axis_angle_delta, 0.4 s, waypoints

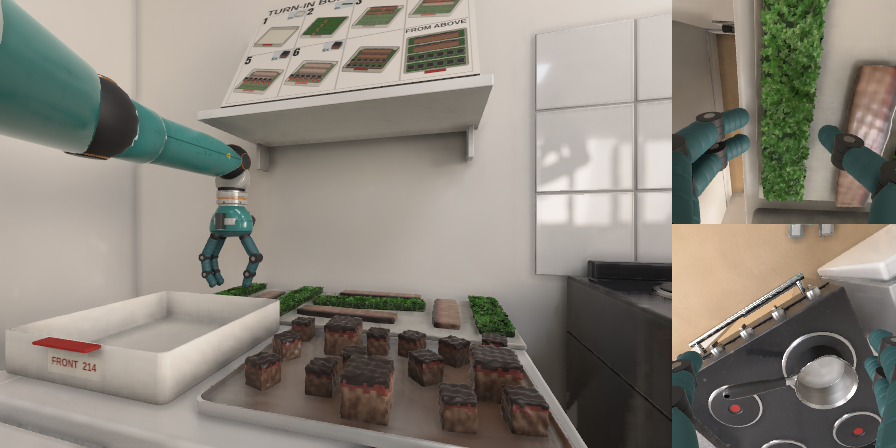R 390 -205 1169, 0 0 -100, 0 100 0, 126, tips 0 -75 146, 12 74 147, -12 74 147. L 474 688 895, 0 0 -100, 47 -88 0, 54, tips 0 36 145, 12 -35 146, -12 -35 146. Base. Head 46 0. Camera 162 65 1006, 70 72 0, 72 -70 0

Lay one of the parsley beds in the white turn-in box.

right position: 0.0 0.0 0.0; rotation: -0.48 0.85 0.23 0.2
left position: 0.1 -0.2 -2.2; rotation: 0.34 -0.94 0.02 0.2; gripper: 5.4; thumb: 0.0 0.0 0.0; index: 0.0 -0.1 0.0; middle: 0.0 -0.1 0.0
base: 0.0 0.0 0.0
head: 0.0 0.1
